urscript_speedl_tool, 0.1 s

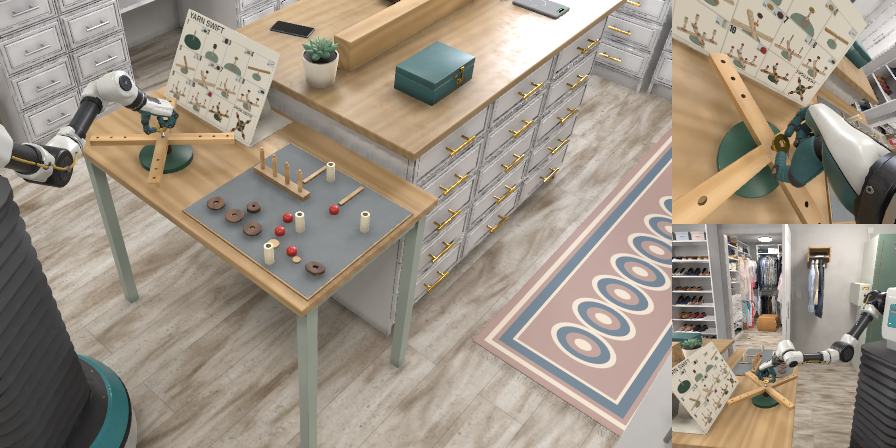R -485 1188 1647, 0 100 0, 83 -1 55, 15, tips 17 26 106, 17 67 108, 6 44 67, -10 41 60, -21 41 54. Base. Camera 2088, 1 69 73, 100 -2 0

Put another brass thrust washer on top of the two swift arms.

speedl(in_tool([0.000, -0.001, 0.052, 0.00, 0.00, 0.00]), a=5)
rq_move(222)
set_thumb([0.000, 0.000, 0.000])
set_index([0.000, 0.000, 0.000])
set_middle([0.000, 0.000, 0.000])
set_ring([0.000, 0.000, 0.000])
set_little([0.000, 0.000, 0.000])
set_base([0.000, 0.000, 0.00])
